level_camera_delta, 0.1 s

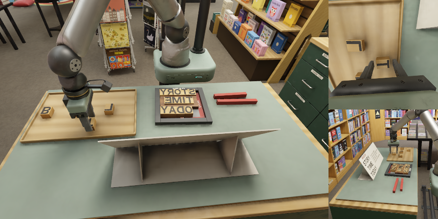R -244 452 402, 0 100 0, 15 0 -99, 54. Camera 498, 1 70 72, 100 -2 0

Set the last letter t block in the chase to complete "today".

R500500500500500500476
